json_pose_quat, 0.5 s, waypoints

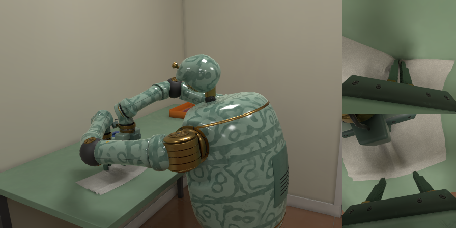R 469 55 74, 0 -2 -100, 0 -100 2, 73. L 596 63 18, -1 0 -100, 0 -100 0, 7. Base. Camera -308 953 548, 52 -82 -24, -85 -52 -5
{"right": {"position": [0.469, 0.055, 0.074], "rotation": [0.008, 1.000, 0.000, 0.002], "gripper": 0.073}, "left": {"position": [0.596, 0.063, 0.018], "rotation": [0.000, 1.000, 0.001, -0.005], "gripper": 0.007}, "base": [0.000, 0.000, 0.000]}

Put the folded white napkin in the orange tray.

{"right": {"position": [0.473, 0.065, 0.036], "rotation": [0.006, 1.000, -0.001, 0.003]}, "left": {"position": [0.596, 0.062, 0.034], "gripper": 0.006}}
